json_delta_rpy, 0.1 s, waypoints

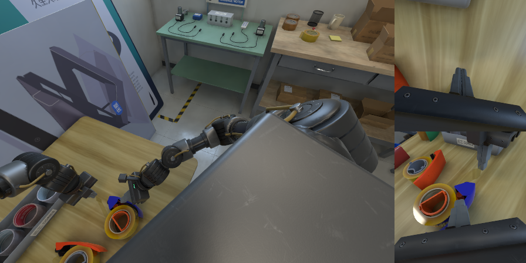R 410 67 73, 26 74 -62, 94 -33 1, 0. L 530 160 50, 0 1 -100, 31 -95 -1, 0. Base. Camera 101 -50 757, 42 -39 -82, -69 -73 0

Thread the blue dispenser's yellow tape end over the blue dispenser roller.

{"right": {"position": {"x": -0.6, "y": -1.4, "z": -9.9}, "rotation": {"roll": -1.3, "pitch": 0.8, "yaw": 0.2}}, "left": {"position": {"x": -3.7, "y": -0.2, "z": -0.8}, "rotation": {"roll": 0.1, "pitch": -0.6, "yaw": 1.9}}, "base": {"forward": -0.2, "left": 0.0, "turn_left": 0.0}}
